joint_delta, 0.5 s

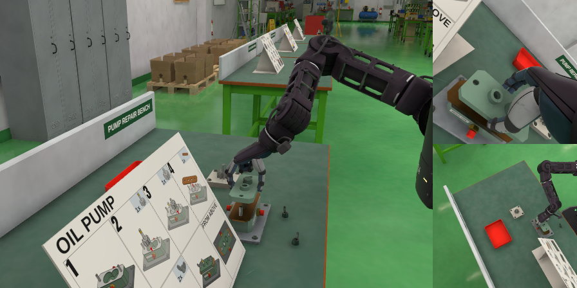R joints 113 24 -120 116 61 -66 103, 497 -20 951, 0 0 -100, 100 -2 0, 52, tips 13 8 105, 20 72 105, 5 72 105, -8 33 51, -18 33 45. Torso joints 626. Base. Camera 353 841 1375, 23 -91 -34, -97 -25 1

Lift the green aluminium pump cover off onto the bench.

R551590481548519518445485t502531493i499484498m500483496r500501497l500501498 B500500500
